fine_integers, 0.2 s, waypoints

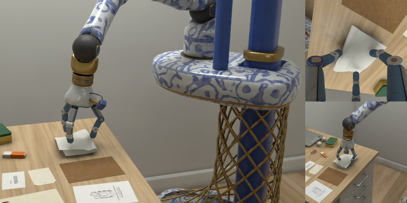R 215 594 802, 10 8 -99, 74 66 13, 76, tips 0 -46 147, 40 23 147, -40 23 147. Camera -562 1726 1362, 41 -86 -32, -90 -44 2
21489,59401,80190,12540,28122,1776,7568,0,-4629,14682,3960,2265,14676,-3958,2265,14687

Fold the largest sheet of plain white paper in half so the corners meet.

22024,59948,80164,12539,28099,1911,8491,0,-4999,14681,4338,2505,14675,-4335,2505,14685
